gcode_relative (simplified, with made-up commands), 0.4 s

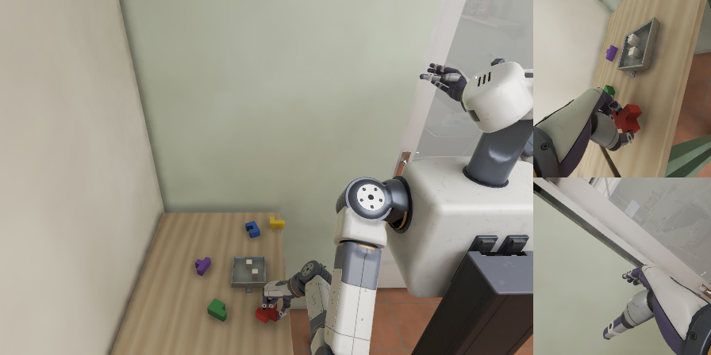R 550 -94 690, 60 79 7, 79 -61 2, 96, tips 15 -12 123, 21 106 124, 4 106 125, -13 107 122, -28 104 102. L 125 407 56, -30 22 -93, -59 -81 0, 23, tips 15 -20 124, 14 -71 125, 6 -44 67, -10 -40 60, -21 -40 54. Camera -461 461 984, 82 -4 -57, -3 -100 2

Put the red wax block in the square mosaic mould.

T2 G91 G1 X35.2 Y18.9 Z30.7 A0.5 B0.3 C-10.8 S8.2
T2 M100 (middle) 0.1 -0.5 -3.8
T2 M100 (ring) -0.4 -1.3 -2.9
T2 M100 (little) -0.5 -1.2 -2.2
